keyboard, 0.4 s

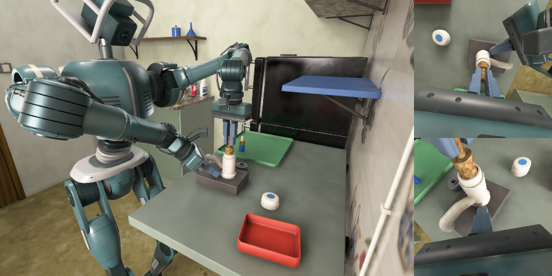R 30 359 617, 71 68 17, 23 -1 -97, 0. L 73 252 631, 1 100 0, -83 1 56, 10. Base. Camera 1308, 0 36 93, 100 0 0

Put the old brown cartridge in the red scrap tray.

L> r14 w1 x10
